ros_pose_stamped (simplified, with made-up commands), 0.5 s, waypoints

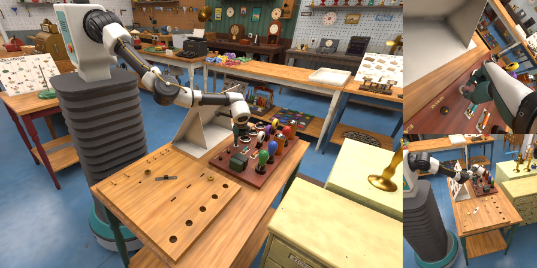R 411 -568 36, -4 -4 -100, 87 49 -5, 5, tips 15 31 125, 17 58 126, 7 45 69, -10 42 62, -21 40 56. Base. Camera -309 -1099 597, 57 64 -51, 75 -66 1
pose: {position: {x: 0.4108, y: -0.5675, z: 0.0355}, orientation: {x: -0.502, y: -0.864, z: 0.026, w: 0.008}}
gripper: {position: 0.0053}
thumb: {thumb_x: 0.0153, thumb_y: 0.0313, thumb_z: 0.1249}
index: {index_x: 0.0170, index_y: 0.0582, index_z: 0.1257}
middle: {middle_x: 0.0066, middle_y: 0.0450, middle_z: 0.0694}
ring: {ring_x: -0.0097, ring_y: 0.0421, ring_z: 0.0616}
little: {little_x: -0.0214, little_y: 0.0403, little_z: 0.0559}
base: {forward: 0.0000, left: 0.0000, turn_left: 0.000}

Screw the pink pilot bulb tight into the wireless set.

pose: {position: {x: 0.4104, y: -0.5676, z: 0.0354}, orientation: {x: -0.502, y: -0.864, z: 0.027, w: 0.008}}
gripper: {position: 0.0114}
thumb: {thumb_x: 0.0138, thumb_y: 0.0279, thumb_z: 0.1243}
index: {index_x: 0.0188, index_y: 0.0633, index_z: 0.1258}
middle: {middle_x: 0.0066, middle_y: 0.0449, middle_z: 0.0694}
little: {little_x: -0.0211, little_y: 0.0403, little_z: 0.0560}
base: {forward: 0.0000, left: 0.0002, turn_left: 0.000}
